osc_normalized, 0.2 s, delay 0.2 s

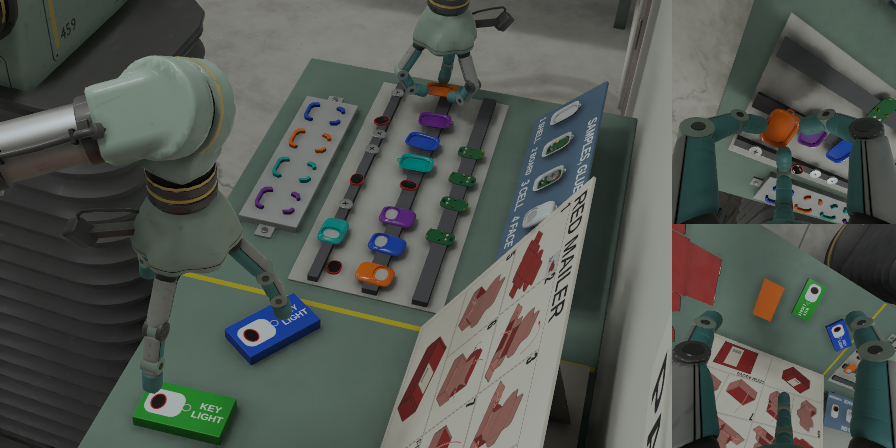R 464 -410 220, 0 0 -100, 0 100 0, 142, tips 0 -82 147, 71 41 147, -71 41 147. L 502 307 24, 0 0 -100, 89 -45 0, 38, tips 0 27 133, 25 -14 133, -22 -13 132. Camera 821 -1009 946, -26 70 -66, 93 36 2

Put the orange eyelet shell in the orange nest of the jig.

[0.000, 0.000, 0.000, 0.000, 0.000, 0.000, -1.00, 0.000, 0.000, 0.000, 0.000, 0.000, 0.000, 0.000, 0.000, 0.000, -0.213, -0.244, 0.001, 0.002, -0.002, -0.014, 0.67, 0.000, 0.000, 0.000, 0.000, 0.000, 0.000, -0.005, -0.006, 0.001]
